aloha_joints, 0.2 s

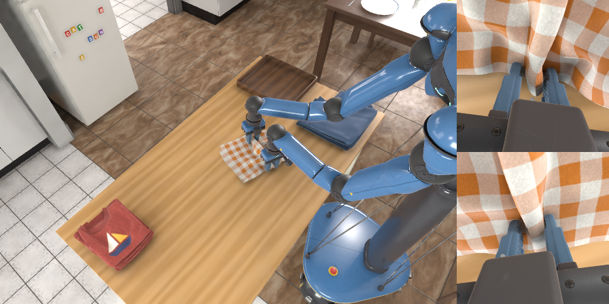R joints -8 32 61 0 -92 -126, 617 -141 14, 0 0 -100, 72 70 0, 29. L joints -29 20 80 0 -99 -17, 497 -17 14, 1 -1 -100, -72 -69 0, 29. Torso joints 703. Base. Camera 396 805 1213, 20 -56 -80, -95 -31 -2
[-0.506, 0.347, 1.395, 0.005, -1.735, -0.296, 0.31, -0.139, 0.559, 1.056, -0.003, -1.614, -2.201, 0.31, 0.703, 0.000, 0.000, 0.000]

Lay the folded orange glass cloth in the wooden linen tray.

[-0.504, 0.352, 1.375, 0.001, -1.728, -0.298, 0.27, -0.140, 0.571, 1.014, -0.005, -1.592, -2.200, 0.27, 0.703, 0.000, 0.000, 0.000]
